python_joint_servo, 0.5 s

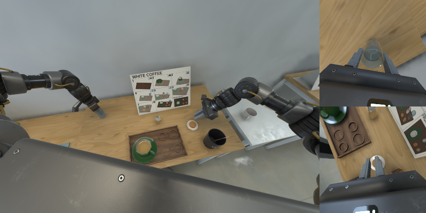R joints 67 37 -77 97 -69 4 45, 493 -141 998, -10 50 -86, 98 19 -1, 13. L joints 89 67 -121 94 -55 -3 84, 443 520 937, 5 -3 -100, 54 84 0, 57. Torso joints 881. Base. Head 11 54. Camera 122 15 1566, 57 11 -81, 20 -98 0
right.servo_j([1.177, 0.644, -1.343, 1.694, -1.210, 0.072, 0.781])
right.gripper.move(0.013)
left.servo_j([1.547, 1.167, -2.105, 1.646, -0.962, -0.044, 1.462])
left.gripper.move(0.057)
torso.move(0.881)
base.move(0.000, 0.000, 0.000)
head.move(0.199, 0.949)

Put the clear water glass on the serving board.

right.servo_j([1.183, 0.646, -1.340, 1.701, -1.215, 0.075, 0.788])
left.servo_j([1.629, 1.100, -2.122, 1.873, -1.026, -0.126, 1.648])
left.gripper.move(0.049)
torso.move(0.877)
head.move(0.198, 0.949)
